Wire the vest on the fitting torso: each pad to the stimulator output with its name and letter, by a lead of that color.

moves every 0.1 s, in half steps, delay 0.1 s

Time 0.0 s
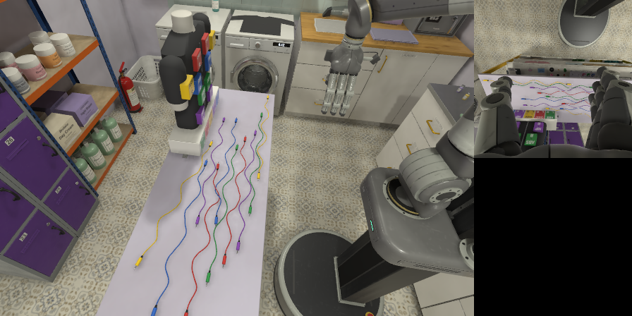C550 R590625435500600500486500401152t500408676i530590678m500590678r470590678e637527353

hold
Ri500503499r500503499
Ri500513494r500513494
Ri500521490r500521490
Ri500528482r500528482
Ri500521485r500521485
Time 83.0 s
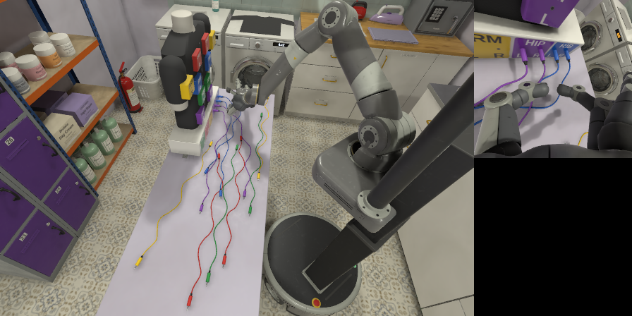C550 R501700517459565563544453577013t500481658i530625657m500517660r470625657e584574461

R568492543492544510500e509490496
R566498543494544509500e506494499
R566502543493544508500e502500502
R564504544491544508500
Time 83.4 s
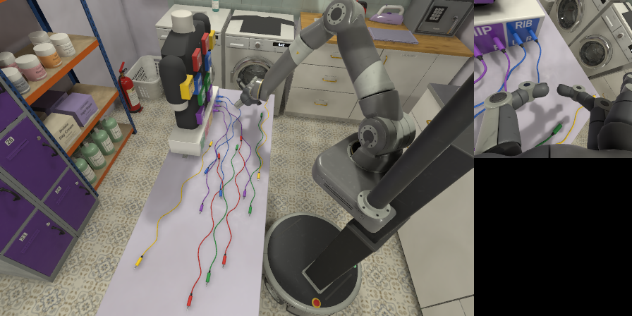C550 R516698526476567570570462560013t500481658i530625657m500517660r470625657e587572460

R562508542492544510500
R560510543494544509500
R560514541494544509500
R557516539492544510500
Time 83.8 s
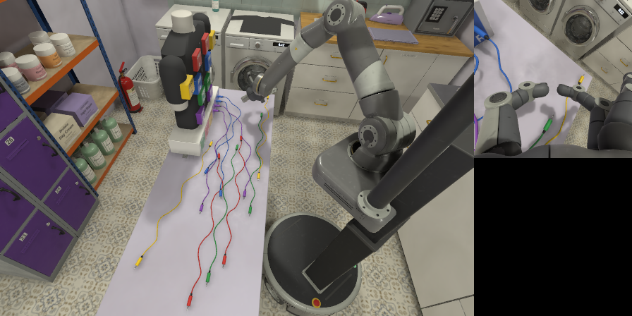C550 R531700536494570571589471535013t500481658i530625657m500517660r470625657e588573461

R555516540492544510500e508522517
R553518540492542510500
R555522538492542510500
R550522536493538508500
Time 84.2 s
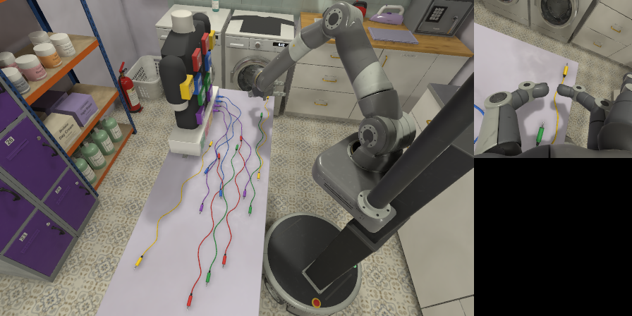C550 R543704545511575566598481505013t500481658i530625657m500517660r470625657e589577465

R544526536495530505500
R530522526497518505500
R515512511498508502500
R502502502
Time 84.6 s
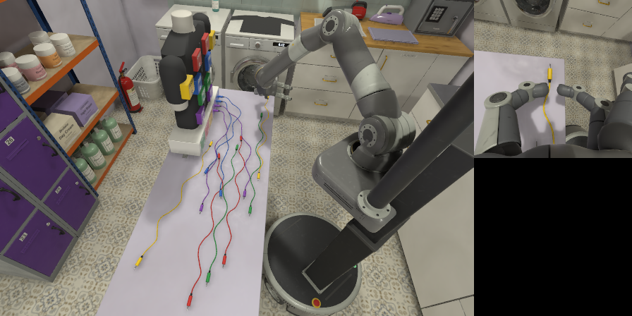C550 R553710552522578559597485483013t500481658i530625657m500517660r470625657e590583468

hold
hold
R502522518500498500500
R505542532500496500500
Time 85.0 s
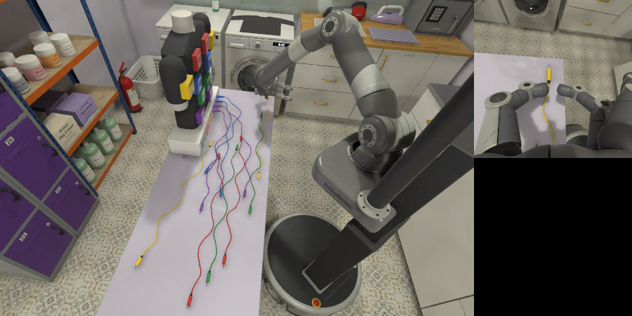C550 R553710552522578558597485482013t500481658i530625657m500517660r470625657e590584468

R504546530
R502534520502498500500
R500522508
R500516502
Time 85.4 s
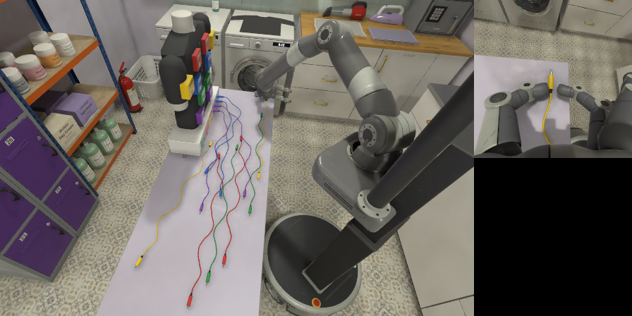C550 R554719558522578559598485484013t500481658i530625657m500517660r470625657e590593472

R500508500
hold
hold
Rt500504500m500495500
hold
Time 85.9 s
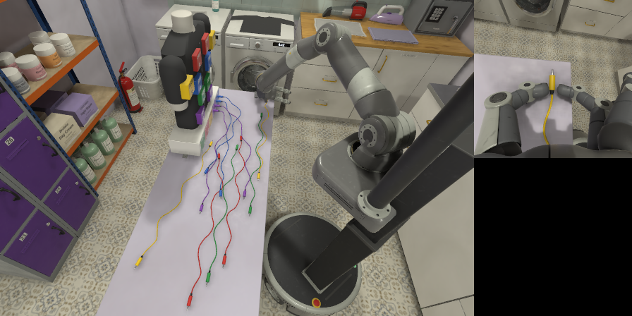C550 R554720559521578559598485484013t500481657i530625657m500517660r470625657e589594472

Rm500495500
Rt500504501m500495500
Rt500498501m500499500
Rt500504497i500497503m500490494r500497503
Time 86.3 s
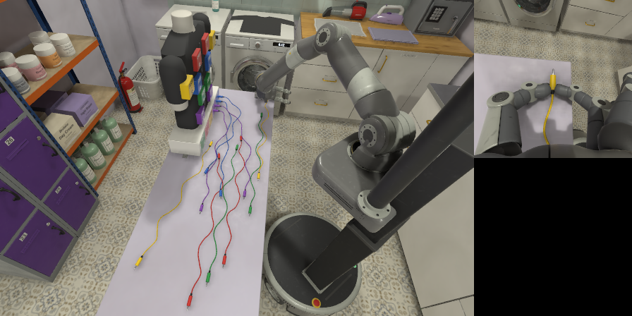C550 R554721558521578559598485484005t500484657i530625657m500513660r470625657e589594472

Rt500511492i500493506m500480486r500493506
Rt500516489i500493506m500474481
Ri500492506r500492506
Rt500516490i500492506m500474482r500492506
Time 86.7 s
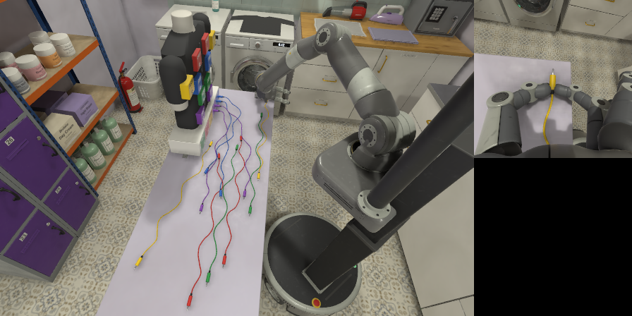C550 R554721558521578559598485484004t500484657i530620661m500512660r470619661e589594472

R500494498500498500500i500492506r500492506e509498502
R497482495500496500500t500517489i500492505m500472481r500492505
R487466484502486498500t500515491i500492505m500477485r500492505
R471454467505472493500t500511493i500492505m500482489r500492505
